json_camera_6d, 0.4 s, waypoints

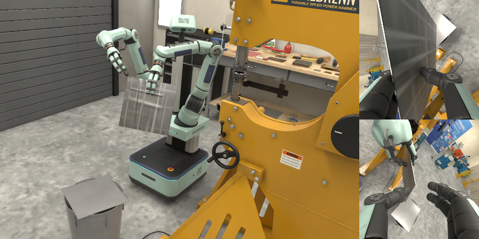R -335 -291 1907, 50 79 -36, -26 -26 -93, 39, tips 0 -31 176, 15 30 178, -15 30 178. L -172 -163 1898, -20 91 -37, -2 38 93, 0, tips 0 12 176, 15 -7 177, -15 -8 177. Camera 1635, 8 -91 -42
{"right": {"position": [-0.335, -0.291, 1.907], "rotation": [0.827, -0.557, -0.075, -0.258, -0.259, -0.931], "gripper": 0.039, "thumb": [0.000, -0.031, 0.176], "index": [0.015, 0.030, 0.178], "middle": [-0.015, 0.030, 0.178]}, "left": {"position": [-0.172, -0.163, 1.898], "rotation": [-0.979, -0.195, 0.060, -0.018, 0.378, 0.926], "gripper": 0.000, "thumb": [0.000, 0.012, 0.176], "index": [0.015, -0.007, 0.177], "middle": [-0.015, -0.008, 0.177]}}

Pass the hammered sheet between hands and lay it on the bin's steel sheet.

{"right": {"position": [-0.300, -0.253, 1.906], "rotation": [0.827, -0.557, -0.079, -0.260, -0.252, -0.932], "gripper": 0.027, "thumb": [0.000, -0.025, 0.176], "index": [0.015, 0.024, 0.178], "middle": [-0.015, 0.024, 0.178]}, "left": {"position": [-0.171, -0.166, 1.897], "rotation": [-0.978, -0.198, 0.060, -0.021, 0.387, 0.922], "gripper": 0.000, "thumb": [0.000, -0.014, 0.162], "index": [0.015, 0.008, 0.170], "middle": [-0.015, 0.008, 0.170]}}
